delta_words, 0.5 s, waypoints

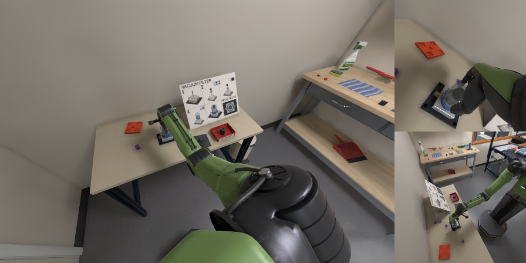R -201 601 573, 0 100 0, -42 0 91, 37, tips 15 11 125, 14 81 125, 6 44 70, -10 41 62. Head -38 48. Camera 1544, 0 74 67, 100 0 0

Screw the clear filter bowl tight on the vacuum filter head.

R right 0 tipaway 0 close 11t477508499i523491500m500500499r500500500 E501500
